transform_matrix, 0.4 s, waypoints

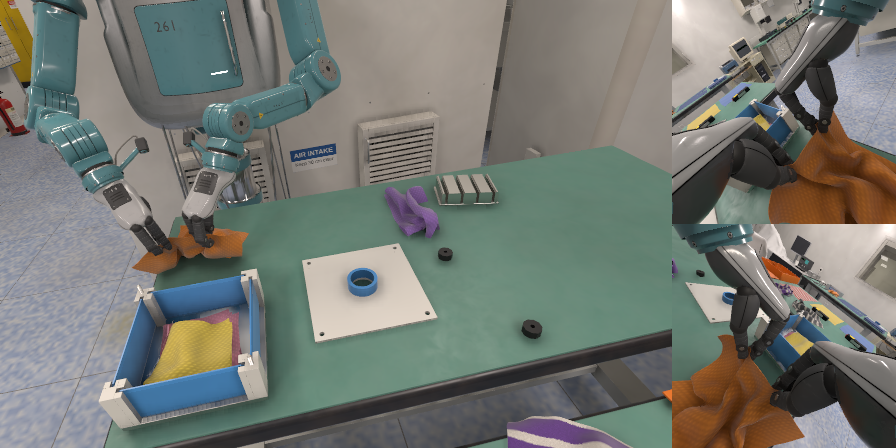R 496 -84 94, -11 18 -98, 92 39 -3, 0, tips 15 39 124, 22 50 125, 4 47 126. L 493 -5 92, -11 -17 -98, -93 37 4, 0, tips 14 -40 125, 19 -52 126, 4 -50 125. Base. Camera 1102 175 503, -81 10 -57, 18 98 -8
right matrix: -0.375 0.921 -0.108 0.496 0.904 0.389 0.180 -0.084 0.207 -0.030 -0.978 0.094; gripper: 0.000; thumb: 0.015 0.039 0.124; index: 0.022 0.050 0.125; middle: 0.004 0.047 0.126
left matrix: -0.359 -0.927 -0.109 0.493 -0.912 0.373 -0.171 -0.005 0.199 0.038 -0.979 0.092; gripper: 0.000; thumb: 0.014 -0.040 0.125; index: 0.019 -0.052 0.126; middle: 0.004 -0.050 0.125
base: 0.000 0.000 0.000

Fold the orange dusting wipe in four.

right matrix: -0.377 0.916 -0.141 0.523 0.902 0.397 0.171 -0.085 0.213 -0.063 -0.975 0.072; thumb: 0.017 0.058 0.117; index: 0.019 0.037 0.120; middle: 0.005 0.040 0.122
left matrix: -0.357 -0.923 -0.146 0.520 -0.910 0.378 -0.167 -0.005 0.209 0.073 -0.975 0.070; thumb: 0.017 -0.062 0.116; index: 0.019 -0.037 0.119; middle: 0.005 -0.043 0.122
